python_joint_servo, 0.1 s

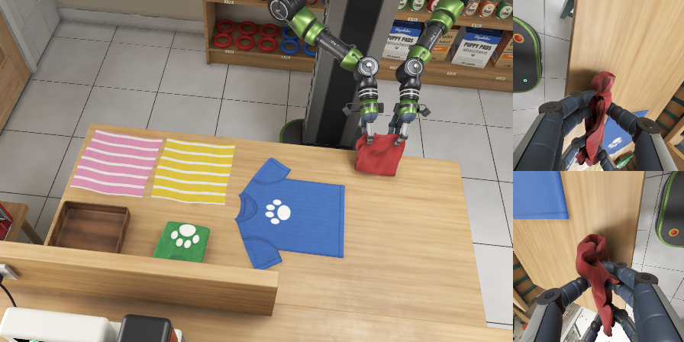R joints -57 -16 95 -69 -48 -85, 383 34 107, 44 17 -88, -90 2 -44, 0, tips 0 -7 142, 12 10 145, -12 9 145. L joints -31 -31 104 -72 -29 -87, 376 125 107, 45 -11 -89, 89 12 44, 3, tips 0 10 143, 12 -10 145, -12 -10 145. Torso joints 788. Base. Camera 1377 -333 1356, -56 0 -83, -6 100 4
right.servo_j([-0.993, -0.282, 1.649, -1.206, -0.844, -1.483])
right.gripper.move(0.000)
right.move_thumb(0.000, -0.007, 0.142)
right.move_index(0.012, 0.010, 0.145)
right.move_middle(-0.012, 0.009, 0.145)
left.servo_j([-0.540, -0.546, 1.821, -1.262, -0.510, -1.522])
left.gripper.move(0.003)
left.move_thumb(0.000, 0.010, 0.143)
left.move_index(0.012, -0.010, 0.145)
left.move_middle(-0.012, -0.010, 0.145)
torso.move(0.788)
base.move(0.000, 0.000, 0.000)

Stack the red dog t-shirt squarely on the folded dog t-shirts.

right.servo_j([-0.900, -0.267, 1.729, -1.004, -0.800, -1.723])
right.move_thumb(0.000, 0.005, 0.136)
right.move_index(0.012, -0.003, 0.140)
right.move_middle(-0.012, -0.002, 0.140)
left.servo_j([-0.447, -0.515, 1.903, -0.880, -0.499, -1.945])
left.gripper.move(0.000)
left.move_thumb(0.000, -0.007, 0.135)
left.move_index(0.012, 0.003, 0.139)
left.move_middle(-0.012, 0.002, 0.140)
